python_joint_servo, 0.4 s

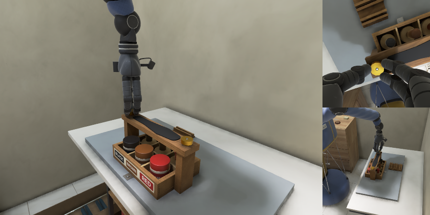R joints 125 18 -127 108 -56 23 -72, 723 -35 179, 1 0 -100, -35 -94 0, 18, tips 0 -22 176, 15 20 178, -15 19 177. Torso joints 535. Base. Camera 445 -565 376, 58 75 -31, 80 -60 3
arm.servo_j([2.181, 0.307, -2.219, 1.892, -0.979, 0.405, -1.265])
arm.gripper.move(0.018)
arm.move_thumb(0.000, -0.022, 0.176)
arm.move_index(0.015, 0.020, 0.178)
arm.move_middle(-0.015, 0.019, 0.177)
torso.move(0.535)
base.move(0.000, 0.000, 0.000)

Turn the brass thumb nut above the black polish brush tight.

arm.servo_j([2.122, 0.344, -2.132, 1.883, -1.082, 0.371, -0.468])
arm.gripper.move(0.003)
arm.move_thumb(0.000, -0.009, 0.172)
arm.move_index(0.015, 0.012, 0.175)
arm.move_middle(-0.015, 0.013, 0.175)
base.move(0.000, 0.000, -0.001)
